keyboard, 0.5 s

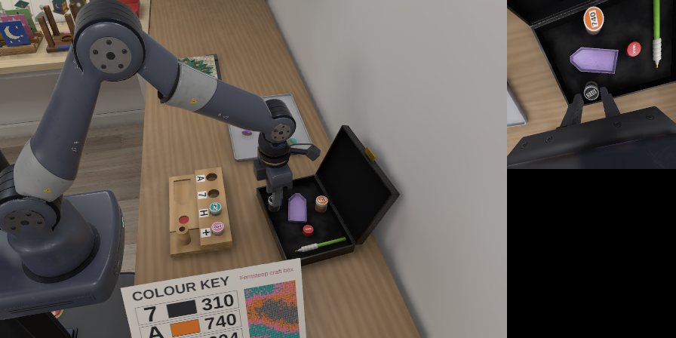R 34 704 620, 1 100 1, 28 0 -96, 35. Base. Camera 758, -2 70 71, 100 2 0

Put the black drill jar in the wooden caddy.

> d1 f17
